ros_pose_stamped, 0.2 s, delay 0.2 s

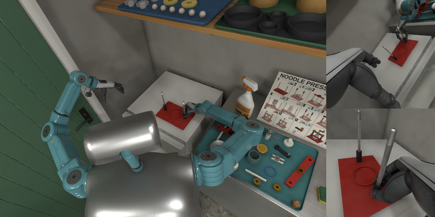R 562 -196 7, -1 49 -87, 100 5 2, 14, tips 15 30 124, 24 59 125, 6 60 125. L 552 198 271, 0 0 -100, -50 86 0, 96, tips 15 12 123, 21 -106 124, 4 -106 125. Base. Camera -199 -162 986, 65 8 -76, -5 -99 -15
right_pose: {position: {x: 0.5620, y: -0.1962, z: 0.0069}, orientation: {x: -0.665, y: -0.703, z: -0.180, w: 0.179}}
right_gripper: {position: 0.0142}
right_thumb: {thumb_x: 0.0152, thumb_y: 0.0305, thumb_z: 0.1244}
right_index: {index_x: 0.0239, index_y: 0.0590, index_z: 0.1255}
right_middle: {middle_x: 0.0057, middle_y: 0.0604, middle_z: 0.1250}
left_pose: {position: {x: 0.5521, y: 0.1978, z: 0.2710}, orientation: {x: 0.260, y: -0.966, z: 0.002, w: 0.001}}
left_gripper: {position: 0.0960}
left_thumb: {thumb_x: 0.0152, thumb_y: 0.0120, thumb_z: 0.1231}
left_index: {index_x: 0.0212, index_y: -0.1057, index_z: 0.1242}
left_middle: {middle_x: 0.0041, middle_y: -0.1062, middle_z: 0.1253}
base: {forward: 0.0000, left: 0.0000, turn_left: 0.000}

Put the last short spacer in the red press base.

right_pose: {position: {x: 0.5623, y: -0.1965, z: -0.0061}, orientation: {x: -0.665, y: -0.702, z: -0.180, w: 0.178}}
right_gripper: {position: 0.0002}
right_thumb: {thumb_x: 0.0170, thumb_y: 0.0445, thumb_z: 0.1203}
right_index: {index_x: 0.0224, index_y: 0.0512, index_z: 0.1228}
right_middle: {middle_x: 0.0055, middle_y: 0.0551, middle_z: 0.1230}
left_pose: {position: {x: 0.5522, y: 0.1977, z: 0.2714}, orientation: {x: 0.260, y: -0.966, z: 0.002, w: 0.001}}
base: {forward: -0.0002, left: 0.0000, turn_left: 0.000}
